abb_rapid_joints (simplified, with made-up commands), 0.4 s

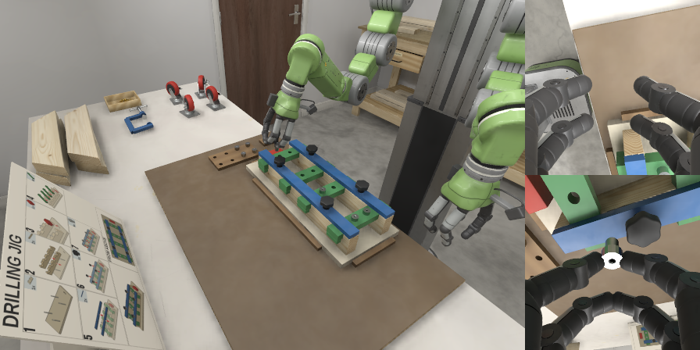R joints -15 13 30 86 111 144 60, 592 -107 1030, 33 -11 -94, 31 95 0, 10, tips 18 -13 145, 18 13 145, -18 5 142, -18 -5 142. L joints 24 -16 80 53 69 -158 -147, 456 362 1011, 0 0 -100, 98 -20 0, 33, tips 19 24 147, 18 -25 147, -18 -24 147, -18 24 147. Torso joints 779. Base. Camera 997 521 1481, -40 -68 -61, -85 52 -1
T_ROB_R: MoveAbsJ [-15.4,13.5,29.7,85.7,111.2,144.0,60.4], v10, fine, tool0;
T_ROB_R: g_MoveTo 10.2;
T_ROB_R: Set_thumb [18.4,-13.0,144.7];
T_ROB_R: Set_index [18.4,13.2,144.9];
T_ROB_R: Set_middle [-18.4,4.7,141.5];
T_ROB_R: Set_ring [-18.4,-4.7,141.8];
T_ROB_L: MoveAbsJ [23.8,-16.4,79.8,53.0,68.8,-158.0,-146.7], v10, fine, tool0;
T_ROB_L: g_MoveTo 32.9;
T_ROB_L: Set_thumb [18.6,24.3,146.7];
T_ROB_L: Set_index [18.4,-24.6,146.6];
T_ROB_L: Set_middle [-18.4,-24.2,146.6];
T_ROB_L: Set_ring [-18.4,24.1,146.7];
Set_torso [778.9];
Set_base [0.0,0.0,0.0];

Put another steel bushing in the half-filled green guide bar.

T_ROB_R: MoveAbsJ [-29.2,13.5,28.6,85.0,105.0,146.9,69.9], v300, fine, tool0;
T_ROB_R: g_MoveTo 0.0;
T_ROB_R: Set_thumb [18.4,14.8,127.9];
T_ROB_R: Set_index [18.4,-25.9,119.6];
T_ROB_R: Set_middle [-18.4,-25.4,120.0];
T_ROB_R: Set_ring [-18.4,24.8,121.2];
T_ROB_L: Set_thumb [18.2,24.7,146.4];
T_ROB_L: Set_index [18.4,-24.4,146.6];
T_ROB_L: Set_middle [-18.4,-24.6,145.9];
T_ROB_L: Set_ring [-18.4,24.6,146.3];
Set_base [0.1,0.0,0.0];
